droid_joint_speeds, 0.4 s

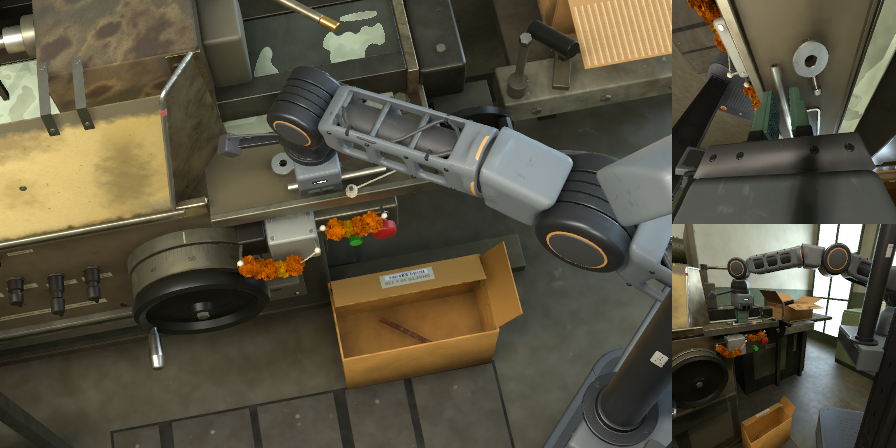R joints -98 65 37 -3 76 143, -9 634 898, 3 3 -100, 70 72 4, 17. Torso joints 458. Camera -461 198 2188, 29 27 -92, 57 -82 -6

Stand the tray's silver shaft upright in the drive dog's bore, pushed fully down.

[0.00, 0.04, 0.01, 0.00, -0.05, 0.00, 0.82, 0.000]
